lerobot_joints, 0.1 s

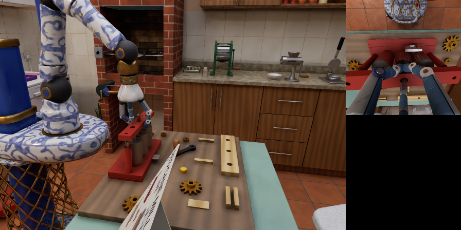R joints 6 4 -3 125 3 50 -72, 394 -49 173, 3 3 -100, 50 87 4, 23, tips 0 -6 145, 5 2 144, -40 24 146. Torso joints 525. Base. Camera 688 -783 496, -18 92 -35, 98 20 1
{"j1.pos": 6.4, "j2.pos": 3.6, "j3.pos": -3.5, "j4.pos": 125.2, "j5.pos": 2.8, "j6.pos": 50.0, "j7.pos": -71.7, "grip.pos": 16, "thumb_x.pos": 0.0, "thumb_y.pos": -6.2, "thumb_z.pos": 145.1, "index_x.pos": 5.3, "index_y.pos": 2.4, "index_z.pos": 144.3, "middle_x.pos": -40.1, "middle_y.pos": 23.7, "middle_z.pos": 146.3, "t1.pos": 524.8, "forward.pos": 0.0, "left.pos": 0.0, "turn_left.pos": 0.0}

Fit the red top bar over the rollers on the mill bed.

{"j1.pos": 6.5, "j2.pos": 3.5, "j3.pos": -3.5, "j4.pos": 125.8, "j5.pos": 3.0, "j6.pos": 49.1, "j7.pos": -71.9, "grip.pos": 6, "thumb_x.pos": 0.0, "thumb_y.pos": 15.4, "thumb_z.pos": 129.6, "index_x.pos": -20.4, "index_y.pos": -11.5, "index_z.pos": 121.5, "middle_x.pos": -6.3, "middle_y.pos": 3.7, "middle_z.pos": 133.2, "t1.pos": 525.2, "forward.pos": 0.2, "left.pos": -0.2, "turn_left.pos": 0.0}
